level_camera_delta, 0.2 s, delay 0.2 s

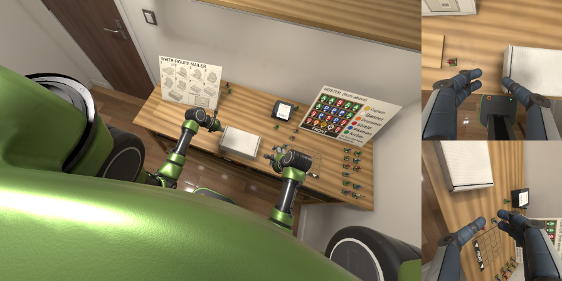R 336 801 267, 14 73 67, 33 -67 67, 20, tips 0 -19 146, 12 18 147, -12 17 146. L 24 830 431, 13 94 32, 93 0 -36, 34, tips 0 26 146, 12 -25 147, -12 -25 147. Base. Head 22 67. Camera 999, 0 92 39, 100 0 0

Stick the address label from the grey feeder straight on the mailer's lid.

R500500497500500500501t500500500i500500500m500500500 L500499497500500500501t500500500i500500500m500500500 B510505514
